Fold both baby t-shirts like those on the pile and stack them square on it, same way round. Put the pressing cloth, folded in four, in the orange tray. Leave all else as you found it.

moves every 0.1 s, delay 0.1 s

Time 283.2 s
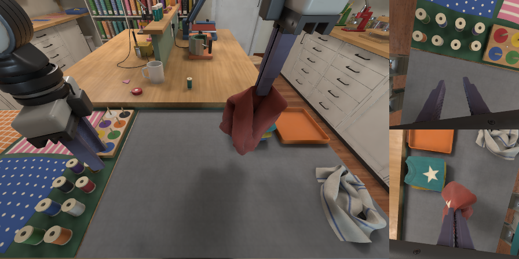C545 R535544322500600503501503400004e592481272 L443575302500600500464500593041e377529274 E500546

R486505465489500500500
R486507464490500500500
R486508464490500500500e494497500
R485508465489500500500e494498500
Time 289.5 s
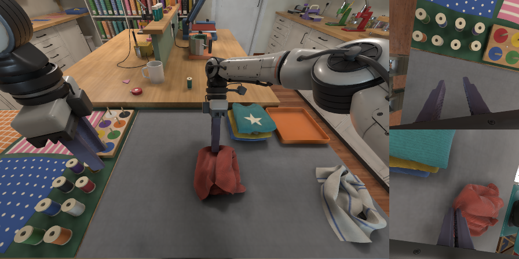C545 R518605329501585447501447415004e558526306 L443575302500600500464500593041e377529274 E500546

R500498502500500501514
R500499502
R500499502500500500512
R500499501
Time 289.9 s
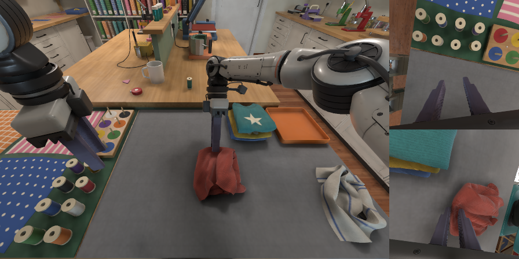C545 R518604330500585447501447415026e558527306 L443575302500600500464500593041e377529274 E500546

R500498501
hold
hold
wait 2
R500500506503500499500
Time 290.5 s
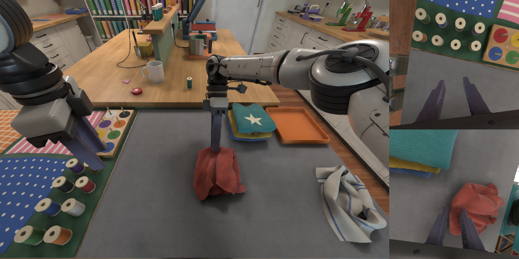C545 R518603331500585447501447415026e557527306 L443575302500600500464500593041e377529274 E500546

R500499511506500499500
R499497514508500500500
R500493514510499500500
R500484508511498500500e516477495
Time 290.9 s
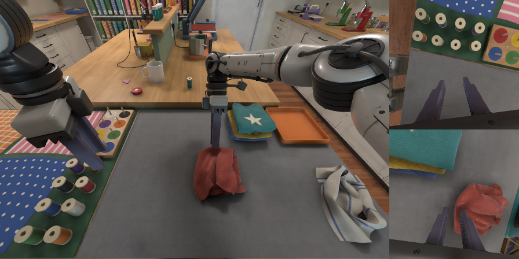C545 R517603335500589455501455411026e558522305 L443575302500600500464500593041e377529274 E500546

R500475501511496501500e522472493
R500469496510495502500e522467489 L500500500
R500467493509495503500
R500475490508495503500
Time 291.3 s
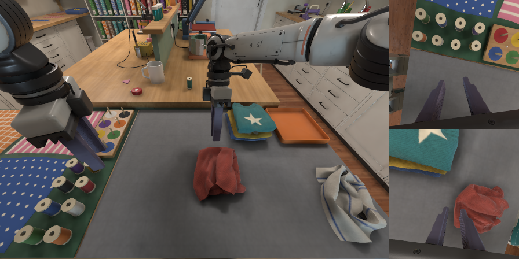C545 R517591336501595470507470405026e568509301 L443575302500600500464500593041e377529274 E500546

R502485488506496503503
R504491484505496504500
R506492481505496504505
R508493476504496504500
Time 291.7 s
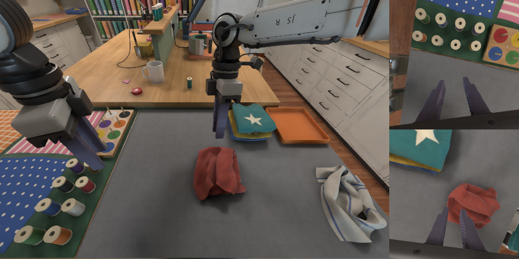C545 R519585329497598480515481403031e578501295 L443575302500600500464500593041e377529274 E500546

R510494473504496505500
R512495470504496505500
R514495467504497504503
R515497465504497504500
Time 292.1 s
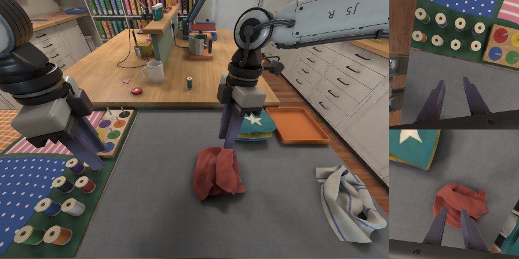C545 R523582317491599487522489403034e593496286 L443575302500600500464500593041e377529274 E500546

R515498464504496504500
R514499470503497503500
R510500478502498501500
R505500488
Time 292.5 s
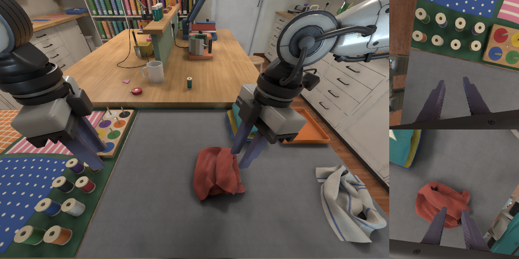C545 R529581303487599493526497404034e605495277 L443575302500600500464500593041e377529274 E500546

R501500496500499500500
hold
R500500500
L501500500
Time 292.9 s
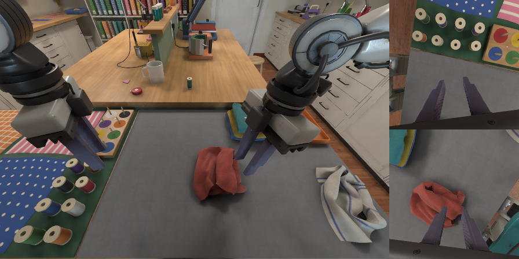C545 R530581301487599494527498404034e606495276 L443575302500600500464500593041e377529274 E500546

R502500500500498501500 L504500499
R503500499501496503503 L507500499500501500500
R505500499503494504500 L511501499500502500500
R506500499504492504500 L515501498500503500500
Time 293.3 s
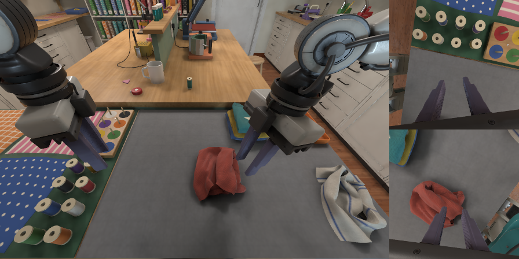C545 R532581301483598495533501406034e609497274 L446575302500600500466500594041e379529276 E500546

R506501498504491505500 L518502497500504500500
R506501498505490506500 L521503497500504500497
R507501497505489507500 L522503497500504500500
R507502497505488507503 L522503497500504500500
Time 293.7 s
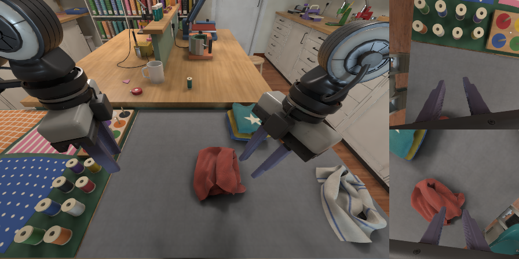C545 R534581300475597499546511412037e618503268 L455576301500600500472500596039e385528283 E500546

R506503497505488507500 L522504497500504500500
R505502498506488507500 L521505497500504499500
R505502497506488507500 L521505497500504499500
R505503497505489507500 L521505496500504500500
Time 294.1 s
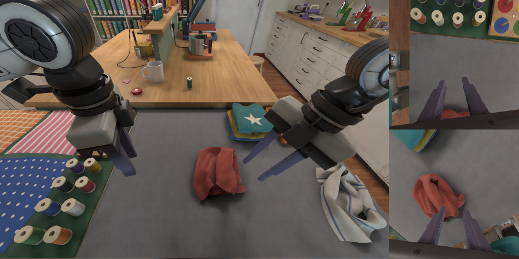C545 R537582299465594502560524424040e626512261 L464578299500600500478500597038e392528289 E500546

R504504497505489507500 L521506497500504500500
R503503498505488507503 L520506497500504500500
R502503498505488507500 L520506496500504500500e517498511
R502503497505489507504 L520507496500504499500e517497509
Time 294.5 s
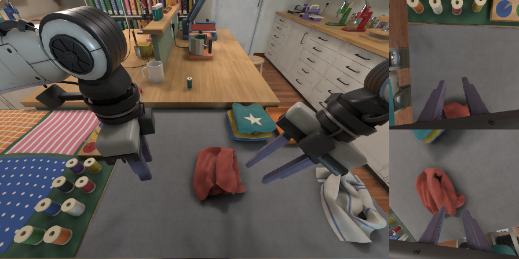C545 R538584298454589501569536437043e631520255 L473581298499600500484500599038e400528295 E500546

R501504497506489507500 L520507497500504499500e517500509
R500504497506488507500 L520507497500504500500
R499503498505488507500 L520507496500504500500
R499503498506489508500 L520507496500504500500
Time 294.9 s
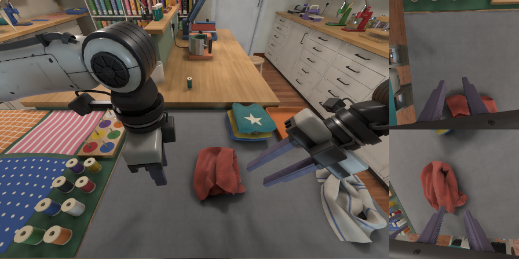C545 R538585297445583500574549454044e634526250 L482584296499600500490500599038e408528299 E500546

R498504498507491509500 L519508497500503499500
R497505498507492509500 L519508496500503499500
R497506499508493509500 L519508496500503500500
R497506499508493510500 L519508496500503500500
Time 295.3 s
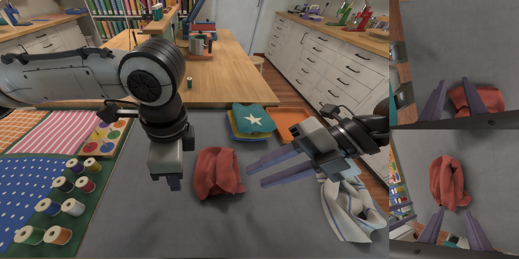C545 R537588296434575501571563470044e636532244 L491587295500600500495500600038e417530303 E500546

R497507497508492510500 L519509496
R497508498508492510500 L518510496500501500500
R497508498508493510500 L517511496500501500500
R497508498507493510500 L517512496500502499500
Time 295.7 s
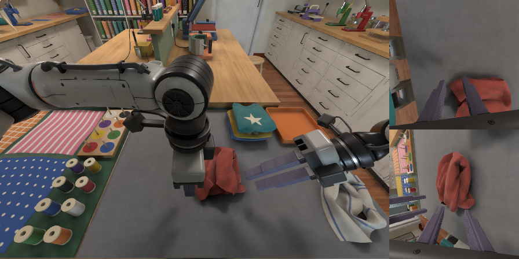C545 R536591295423564501563576486044e637536239 L499592293499600500497500600038e425532305 E500546

R497507497507494508500 L515511496
R497506498506495507500 L512509498
R498505498504496506500 L509507498
R498504499503497504500 L507506498500501500500
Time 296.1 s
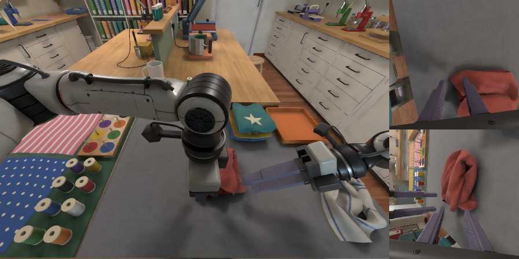C545 R535594294416554499554584497044e637537238 L504596292500600500498500600038e430534306 E500546

R499502499502498502500 L504503499
hold
R500500500
hold
R499500500 L500500500
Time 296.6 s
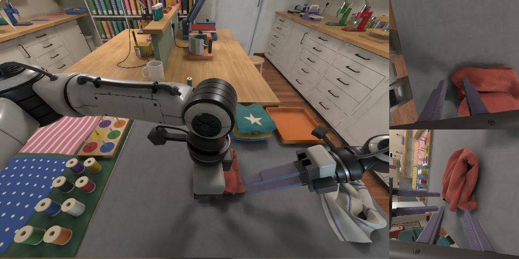C545 R534594294415553499553585500044e637537238 L505597291500600500499500600038e432534306 E500546

R496502500 L500503500
R493504500 L500507500
R491505500 L499509500
R489506500 L499510500
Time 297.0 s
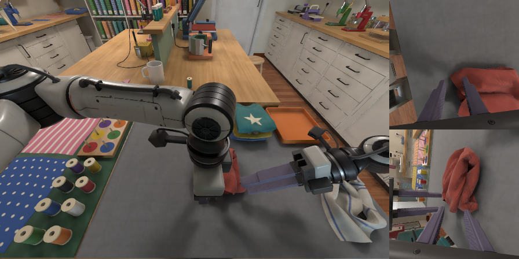C545 R532596294415553499553585500044e637537241 L505599291500600500499500600038e431536306 E500546

R488507501 L499511500
R489507501501500500500 L499511500
R489506501 L500510500
R489506500 L500510500
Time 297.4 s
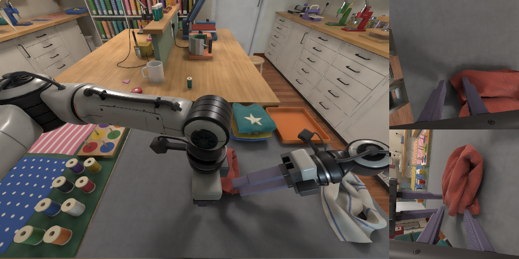C545 R527599294415553499553585501044e636536247 L505604291500600500499500600038e431538306 E500546

R490506500 L499509500
R492505500 L499508500
hold
hold
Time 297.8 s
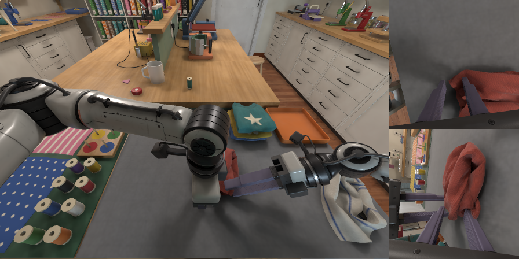C545 R523601294415553499553585501044e635536251 L505607291500600500499500600038e431540306 E500546

R500500501
hold
hold
R500500500
R500500500500500500486
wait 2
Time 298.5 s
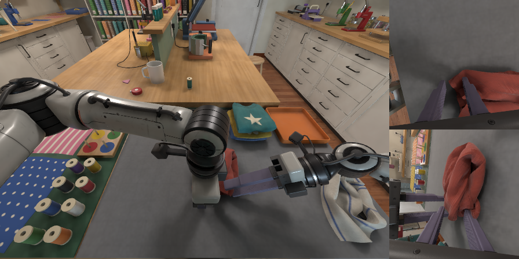C545 R523601294415553499553585501044e635536251 L505607291500600500499500600038e431540306 E500546

hold
hold
hold
R500500500500500500490
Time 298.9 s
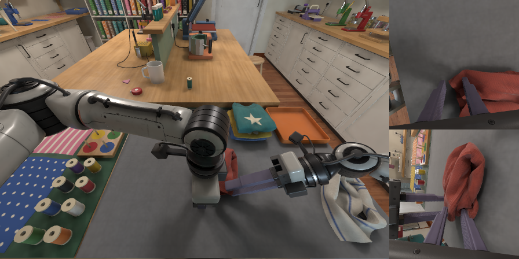C545 R523601294415553499553585501030e635536251 L505607291500600500499500600038e431540306 E500546

R500500500500500500490
R500500500500500500495
hold
hold
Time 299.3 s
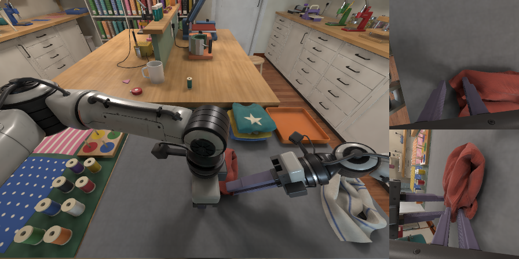C545 R523601294415553499553585501015e635536251 L505607291500600500499500600038e431540306 E500546

hold
R500500500500500500492
R500500500500500500492
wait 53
L500501500
hold
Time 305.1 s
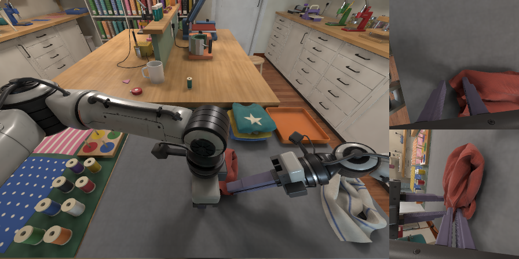C545 R523601294415553499553585501007e635536251 L505607291500600500499500600038e431540306 E500546

L500502500
L500502500
L500502500
L500502500
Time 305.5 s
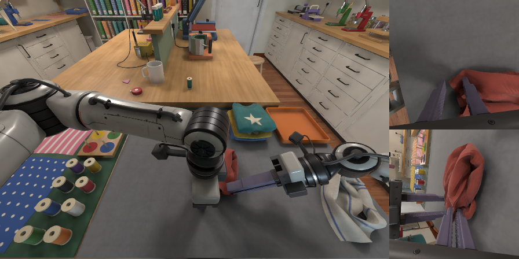C545 R523601294415553499553585501007e635536251 L505608291500600500499500600038e431540306 E500546

hold
L500501500
L500501500
L500502500500499500500
hold
L500501500500500500500
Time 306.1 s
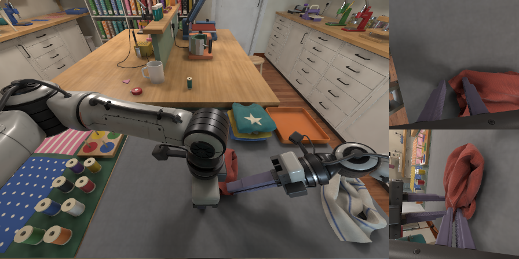C545 R523601294415553499553585501007e635536251 L505608291500600500498500600038e431541306 E500546

L500501500500500500495
L500501501
L500501502500500500490
L500501503
L500501504500500500486
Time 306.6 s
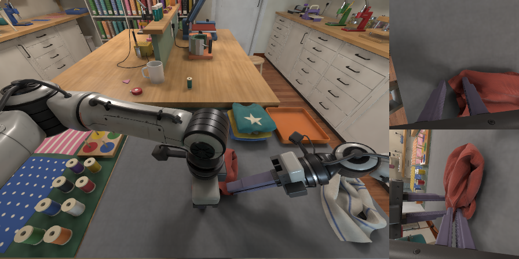C545 R523601294415553499553585501007e635536251 L505608292500600501498499600028e431541306 E500546

L500501503
L500501502499500500494
L500502503
L500502503500500500495
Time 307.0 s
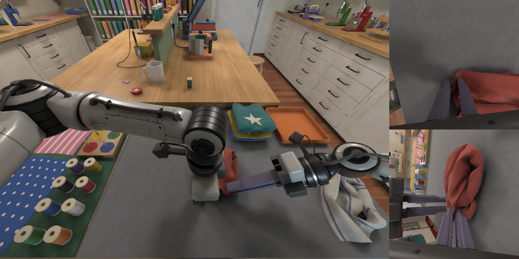C545 R523601294415553499553585501007e635536251 L505609293500600500498500600017e430541306 E500546

L499502503
L499502503500500500494
L500502505500500500494
L500502504
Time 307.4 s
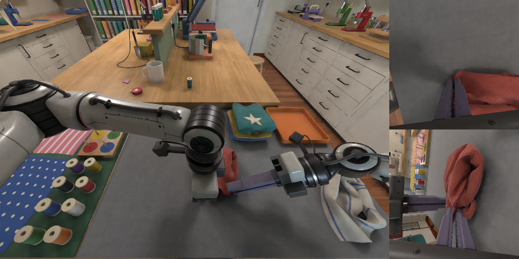C545 R523601294415553499553585501007e635536251 L505609295501600500498500600004e430541306 E500546

R500500500
L500501502
hold
hold
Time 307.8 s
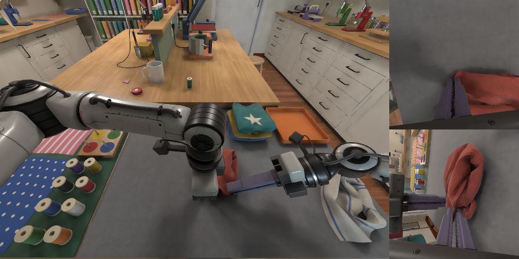C545 R523601294415553499553585501007e635536251 L505609295501600500498500600004e430541306 E500546

L500502501
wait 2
R501497501 L499498501
R502494501 L499493501
R504491501 L499488502
R504489502 L499485502500501501500
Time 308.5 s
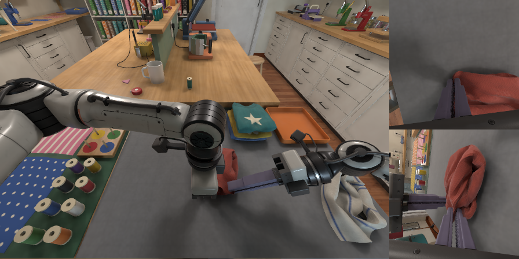C545 R524598294415553499553585500007e635536249 L504606295500600500498500600004e429540306 E500546

R504488503 L499484502
R505489503 L499484502
R505489503 L498484503500500499500
R504489504 L498484504
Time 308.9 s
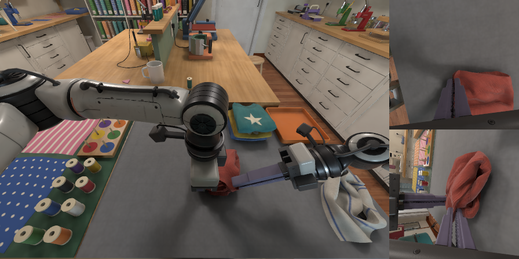C545 R526593296415553499553585501007e636535247 L504599297500600500499500600004e429536306 E500546

R504489505 L498485504500500498500
R504489506 L499485505500500496500
R504489506 L498486505500500495500
R504489507 L498486506500500495500
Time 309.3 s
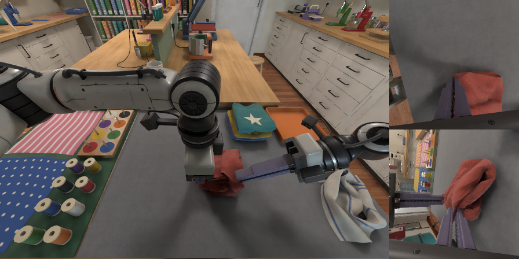C545 R528588298415553499553585501007e636535246 L503592298506600500499500600004e425534305 E500546

R504490507 L497486507500500496500
R504491507 L497486508500500496500
R504492506 L498489507500500496500
R503494505 L498492505
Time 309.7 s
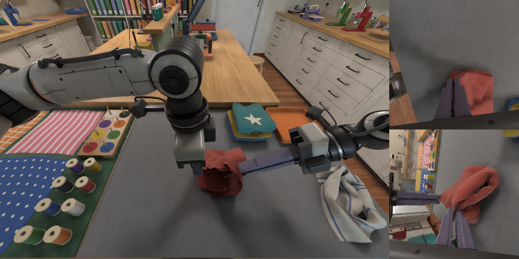C545 R530584301415553499553585501007e636534246 L502586302513599500499500600004e420533304 E500546

L498496503500500499500
hold
hold
hold
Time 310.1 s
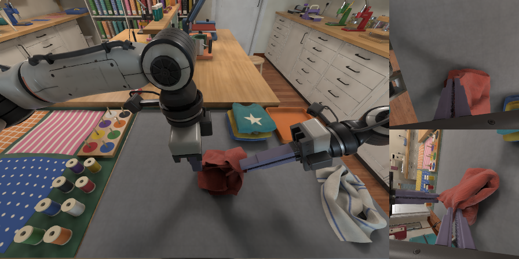C545 R530584302415553499553585501007e636534247 L502585302514599500499500600004e419533303 E500546

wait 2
R499500500
R497500500
R496500500
R496500500
hold
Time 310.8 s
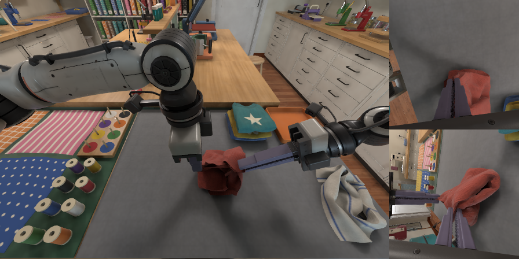C545 R528584302415553499553585501007e635534248 L502585302514599500499500600004e419533303 E500546

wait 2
R500500500
R500501500500500500513
hold
R500501500
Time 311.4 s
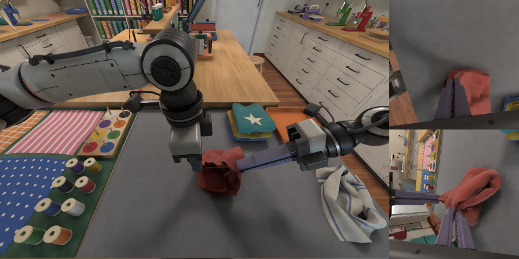C545 R528584302415553499553585501009e635534248 L502585302514599500499500600004e419533303 E500546

R499501500
hold
hold
hold
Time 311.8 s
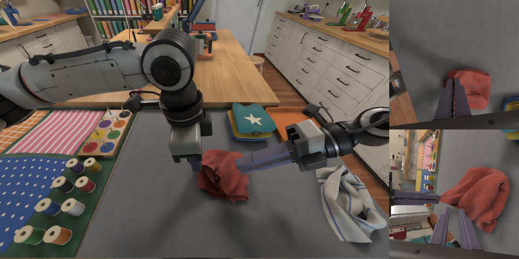C545 R528584302415553499553585501020e635534249 L502585302513599500499500600004e419533303 E500546

hold
hold
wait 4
R504501499
R508501498500500501504
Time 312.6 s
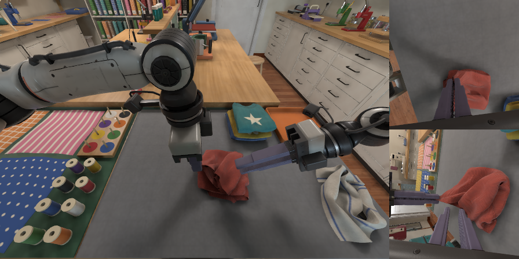C545 R528584301415553499553585501020e635534248 L502585302514599500499500600004e419533303 E500546

R511503498500500502500
R513504498500500503508
R513506497500500503500
R513507496500500503505
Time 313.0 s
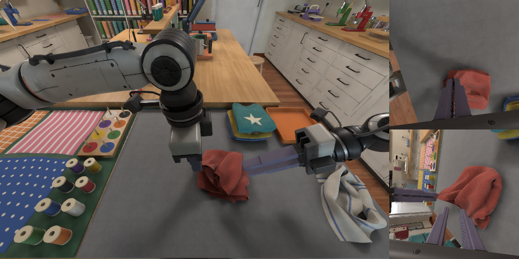C545 R534586300413550499550587501028e637536243 L502585302514599500499500600004e419533303 E500546

R511508497500500503500
R509509498500500503500
R506511498500499504500
R504512497499500504500
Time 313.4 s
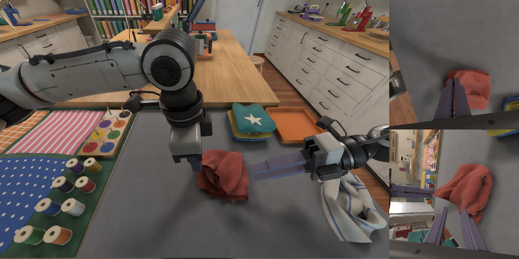C545 R538590299411545499545589501031e637538240 L502585302514599500499500600004e419533303 E500546

R503514497500500504500
R502515497500500504500
R501513498500500504500
R498508498500500503500
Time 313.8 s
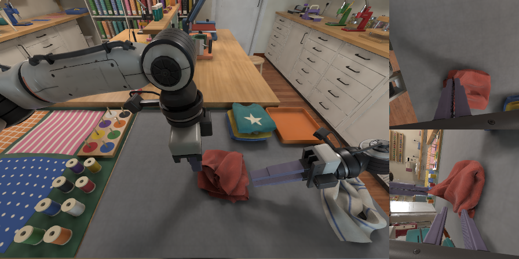C545 R538596298408539499539592500031e637539241 L502585302513599500499500600004e419533303 E500546

R491505498500500502500
R485503499
R483502500
R484500501
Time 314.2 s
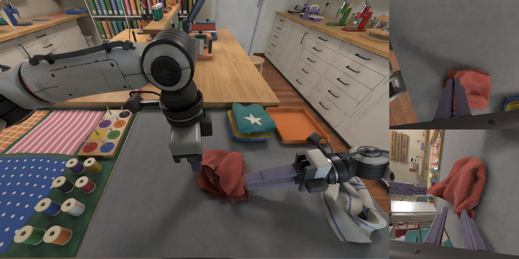C545 R533598298407537499537593500031e636539245 L502585302513599500499500600004e419533303 E500546

R486500500
R487500500
R489500500
R492500500
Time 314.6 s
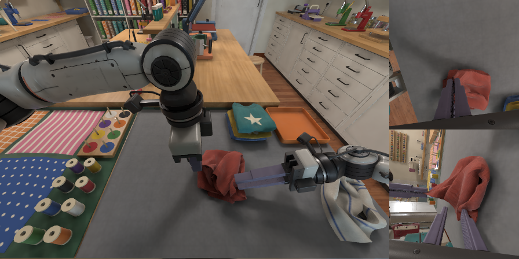C545 R527598298407537499537593500031e635539249 L502585302513599500499500600004e419533303 E500546

hold
R499500500
hold
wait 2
R504501500
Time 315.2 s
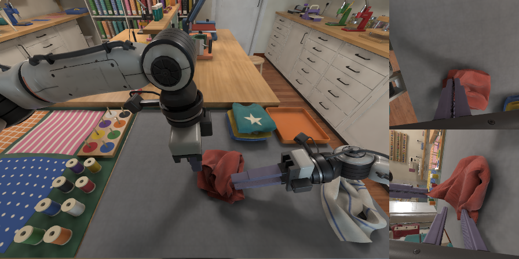C545 R526598298407537499537593500031e635539249 L502585302513599500499500600004e419533303 E500546

R507502500
R510503501
R512502501
R515501501
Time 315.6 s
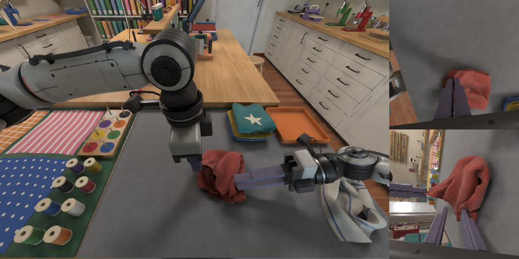C545 R530599298407537499537593501031e636539247 L502585302513599500499500600004e419533303 E500546

R519501501
R521501500
R520500500500500499500
R513499501500500498500
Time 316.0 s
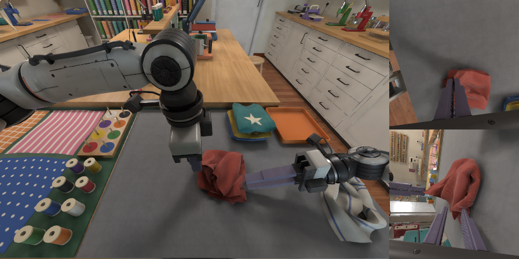C545 R538599298407537499537593500031e637539241 L502585302514599500499500600004e419533303 E500546

R507499502500500496500
R503496501500500494500
R501493501500500493500
R501490501500500492500
